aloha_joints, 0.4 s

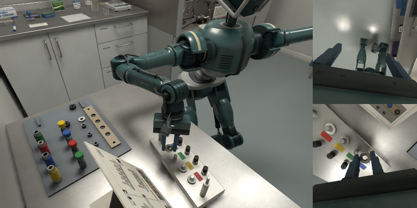R joints 81 84 -70 106 86 -95 45, 410 -459 85, 13 -7 -99, -41 -91 1, 26. L joints 120 41 -78 100 -60 115 -112, 377 177 289, 0 0 -100, 0 -100 0, 110. Torso joints 260. Base. Camera 775 -654 606, -72 28 -63, 35 94 3
[2.093, 0.721, -1.367, 1.748, -1.044, 2.009, -1.953, 1.00, 1.416, 1.469, -1.227, 1.848, 1.495, -1.657, 0.784, 0.24, 0.260, 0.000, 0.000, 0.000]

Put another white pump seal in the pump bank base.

[2.093, 0.721, -1.367, 1.748, -1.044, 2.008, -1.953, 1.00, 1.398, 1.398, -1.234, 1.826, 1.471, -1.635, 0.817, 0.00, 0.260, 0.000, 0.000, 0.000]
